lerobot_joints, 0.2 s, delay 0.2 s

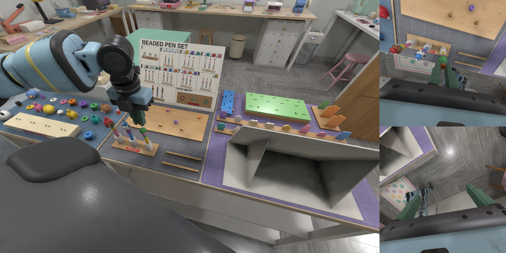R joints 25 116 19 103 120 -99 20, 390 -467 352, 0 0 -100, 0 -100 0, 110. L joints 114 75 -81 125 93 -96 66, 398 352 163, -1 0 -100, 27 -96 0, 13. Torso joints 402. Base. Head 30 48. Camera 184 39 515, 58 33 -74, 50 -87 0
{"right_j1.pos": 25.1, "right_j2.pos": 116.0, "right_j3.pos": 19.1, "right_j4.pos": 102.9, "right_j5.pos": 119.5, "right_j6.pos": -99.1, "right_j7.pos": 20.2, "right_grip.pos": 100, "left_j1.pos": 113.9, "left_j2.pos": 74.9, "left_j3.pos": -81.1, "left_j4.pos": 124.7, "left_j5.pos": 93.1, "left_j6.pos": -95.7, "left_j7.pos": 65.5, "left_grip.pos": 12, "t1.pos": 402.1, "forward.pos": 0.0, "left.pos": 0.0, "turn_left.pos": 0.0, "pan.pos": 29.9, "tilt.pos": 48.1}

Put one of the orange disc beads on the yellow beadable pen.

{"right_j1.pos": 25.1, "right_j2.pos": 116.0, "right_j3.pos": 19.1, "right_j4.pos": 102.9, "right_j5.pos": 119.5, "right_j6.pos": -99.1, "right_j7.pos": 20.2, "right_grip.pos": 100, "left_j1.pos": 110.8, "left_j2.pos": 75.0, "left_j3.pos": -82.5, "left_j4.pos": 125.0, "left_j5.pos": 90.0, "left_j6.pos": -92.7, "left_j7.pos": 65.5, "left_grip.pos": 10, "t1.pos": 402.0, "forward.pos": 0.0, "left.pos": 0.1, "turn_left.pos": 0.0, "pan.pos": 29.7, "tilt.pos": 48.1}
